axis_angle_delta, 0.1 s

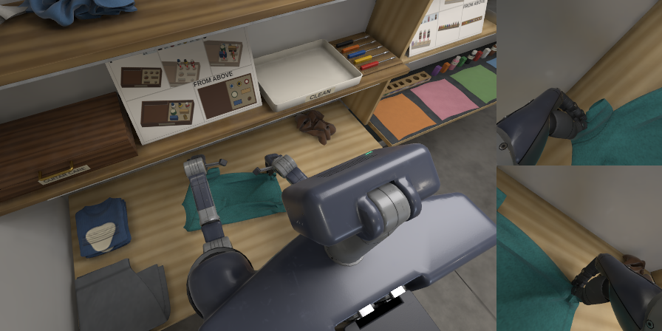R 520 -149 41, 0 0 -100, 98 -21 0, 0, tips 16 38 125, 22 51 126, 7 49 126, -12 47 122, -28 49 109. L 625 124 75, 0 0 -100, -98 20 0, 0, tips 15 -39 125, 22 -51 126, 5 -49 126, -13 -47 122, -28 -49 110. Base. Camera -21 196 1063, 50 -22 -84, -42 -91 -1

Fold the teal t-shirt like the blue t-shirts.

right position: -0.6 0.1 0.4; thumb: 0.4 4.0 -2.1; index: -0.3 -2.3 -1.1; middle: -0.2 -1.2 -0.7; ring: 0.0 0.0 0.0; little: 0.0 0.1 0.0
left position: -2.1 0.5 0.9; rotation: -0.06 0.99 -0.16 0.3; thumb: 0.5 -3.9 -2.2; index: -0.4 2.4 -1.2; middle: -0.1 1.1 -0.6; ring: 0.0 0.0 0.0; little: 0.0 0.0 0.0
base: 0.0 0.0 0.0
